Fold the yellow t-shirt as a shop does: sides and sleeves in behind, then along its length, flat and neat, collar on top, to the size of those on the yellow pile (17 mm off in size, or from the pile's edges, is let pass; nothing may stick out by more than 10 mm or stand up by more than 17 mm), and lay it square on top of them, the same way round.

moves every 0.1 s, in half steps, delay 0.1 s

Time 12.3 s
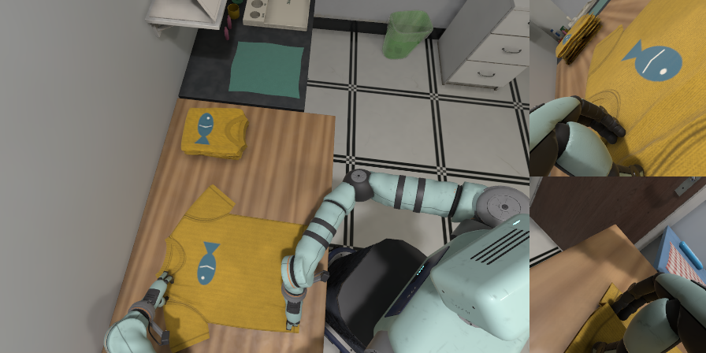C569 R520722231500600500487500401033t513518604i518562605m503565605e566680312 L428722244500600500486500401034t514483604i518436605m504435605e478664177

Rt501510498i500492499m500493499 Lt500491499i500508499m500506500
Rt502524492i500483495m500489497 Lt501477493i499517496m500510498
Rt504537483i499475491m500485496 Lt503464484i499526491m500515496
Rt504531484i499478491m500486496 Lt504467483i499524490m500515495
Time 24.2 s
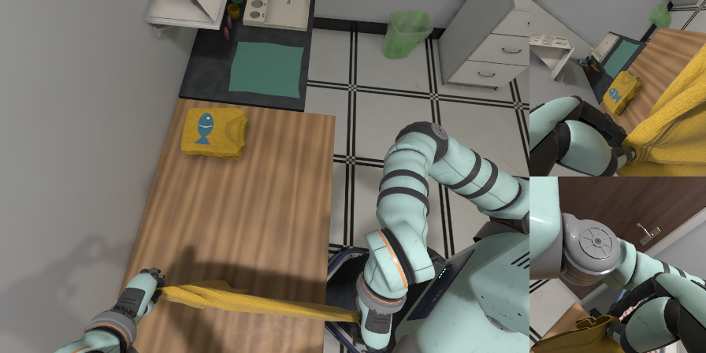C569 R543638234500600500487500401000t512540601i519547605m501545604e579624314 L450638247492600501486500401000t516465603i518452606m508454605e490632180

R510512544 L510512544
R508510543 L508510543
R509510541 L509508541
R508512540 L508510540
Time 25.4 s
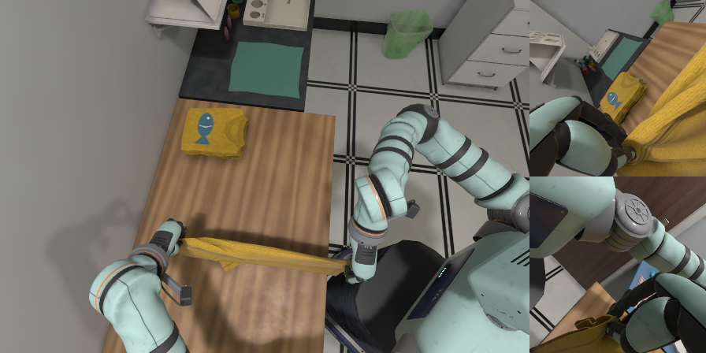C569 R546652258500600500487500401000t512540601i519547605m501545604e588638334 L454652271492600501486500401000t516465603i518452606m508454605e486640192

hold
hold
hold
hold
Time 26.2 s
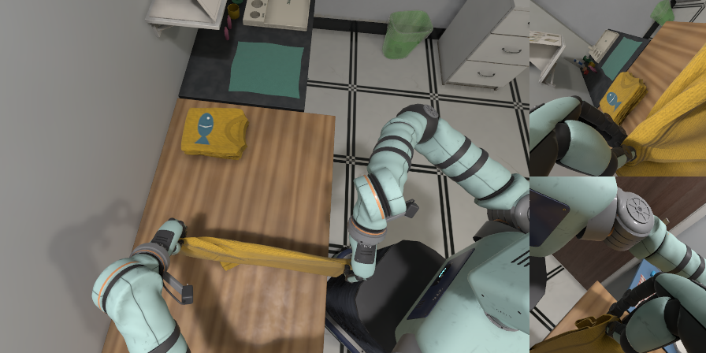C569 R546652258500600500487500401000t512540601i519547605m501545604e588638334 L454653271492600501486500401000t516465603i518452606m508454605e486640192

hold
hold
hold
hold
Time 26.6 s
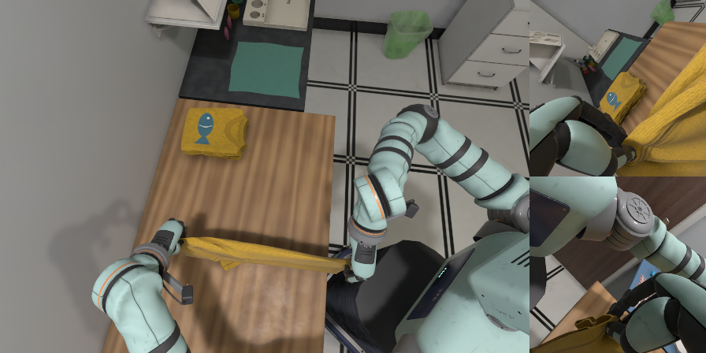C569 R546652258500600500487500401000t512540601i519547605m501545604e588638334 L454653271492600501486500401000t516465603i518452606m508454605e486640192

hold
hold
hold
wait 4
R505504508 L503502507
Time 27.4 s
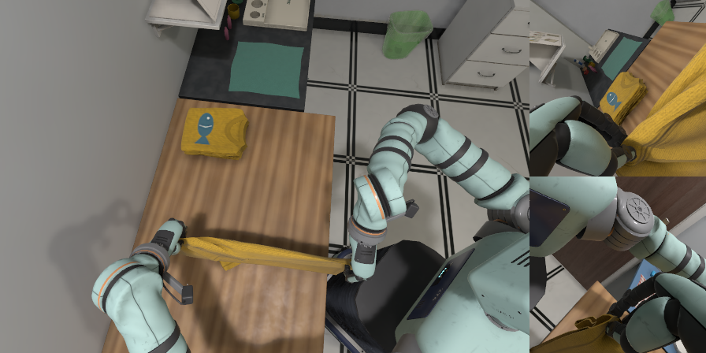C569 R546652258500600500487500401000t512540601i519547605m501545604e588638334 L454653271492600501486500401000t516465603i518452606m508454605e486640192

R505512515 L503510514
R505520522 L505518522
R506526528 L505524529
R509532534 L506532535
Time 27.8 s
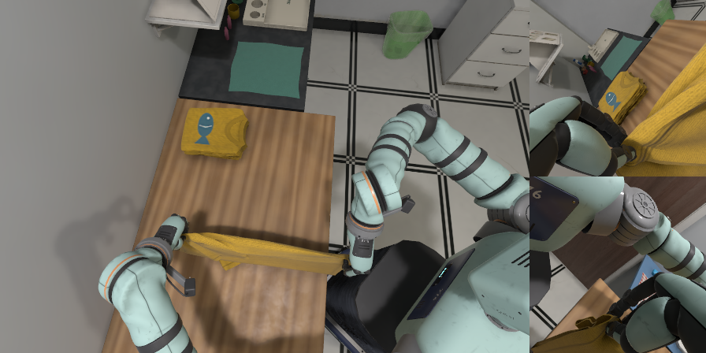C569 R547657263500600500487500401000t512540601i519547605m501545604e590642337 L454657276492600501486500401000t516465603i518452606m508454605e486642195

R510536540 L508536540
R510538544 L508538543
R509538546 L509536546
R509538546 L509536546501500503500
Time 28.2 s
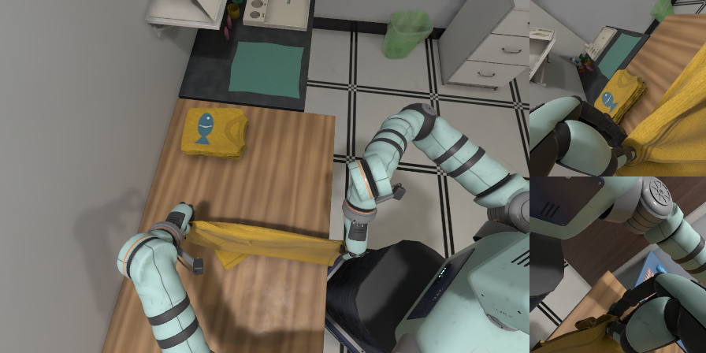C569 R548665271500600500487500401000t512540601i519547605m501545604e595648342 L455665284492600501486500401000t516465603i518452606m508454605e485645200

R509536546 L510538544
R510536544500500500500 L510538544502500504500
R508538543497500501500 L510536544502498504500
R508540543494500501500 L508538543500498504500
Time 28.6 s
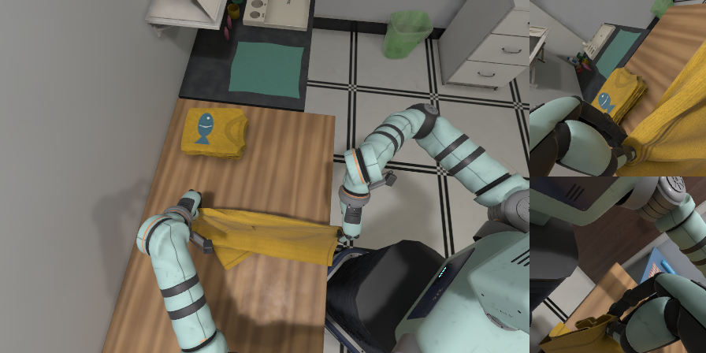C569 R550674281500600499487499401000t512540601i519547605m501545604e602655347 L456674294490600502486500401000t516465603i518452606m508454605e485650207

R509540546492500502500 L508538543500500504500
R509538546490500501500 L510538544501500506500
R510540544492500502500 L509540541501500506500
R509542541492500502500 L509540541502500504500
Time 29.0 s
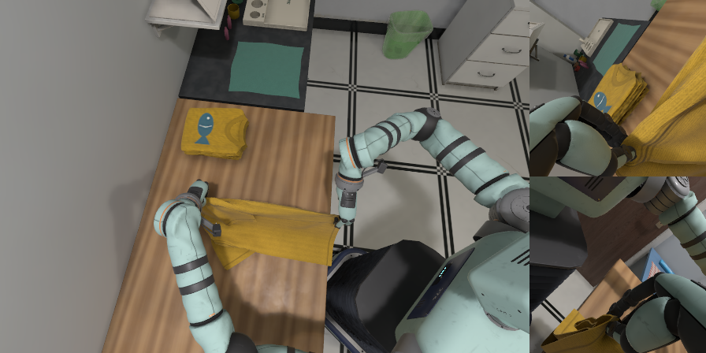C569 R551683291499600492487492401000t512540601i519547605m501545604e610665350 L458684304487599501487500401000t516465603i518452606m508454605e486655214

R508540543492500502500 L509540541502500504500
R508540543493500500500 L509540541501500506500
R508542543490500501500 L509540541501500506500
R507542542489500502500 L510542540501500506500
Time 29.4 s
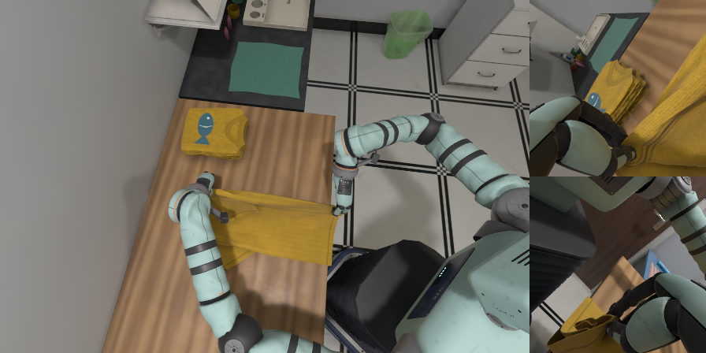C569 R552693300498599485487485402000t512540601i519547605m501545604e618674352 L459693313484599502487500401000t516465603i518452606m508454605e488660222

R507542542489500502500m504488494e526540493 L510542540501500506500
R508542543487500501500 L508540540500500507500
R509542541487500501500i497473485 L509540539500500507500
R509540539487500501500 L510540537503500507500
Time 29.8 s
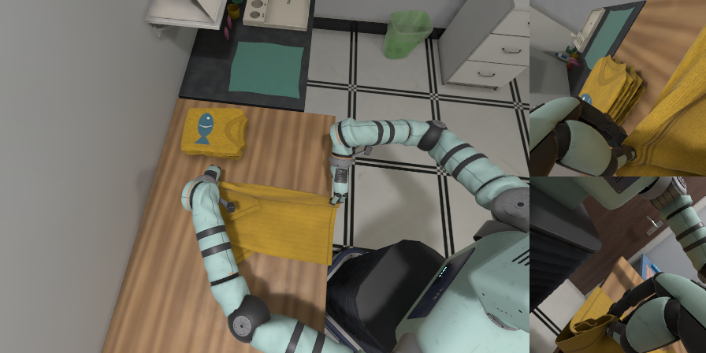C569 R554703310497597475487475404000t512540601i519547605m501545604e625682351 L460703323480598502487500401000t516465603i518452606m508454605e492664231

R505538536490500501500 L508536536503500507500
R505536534492500502500t507529480m504487493 L507534530501500506500
R505532529490500501500 L507530526501500506500
R506528525492500502500i497473484 L507526523501500506500
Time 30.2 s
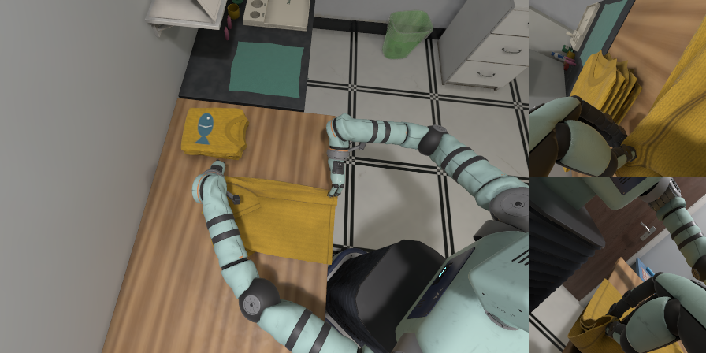C569 R555712318496594467488467407000t512539601i518546605m501544605e628687349 L461712331477597503486500401000t516465603i518452606m508454605e498667240

R505524522493500500500 L506522520
R505520518494500501500 L505518518500498504500
R503516514494500501500 L506516513501498506500
R502512511 L505512508
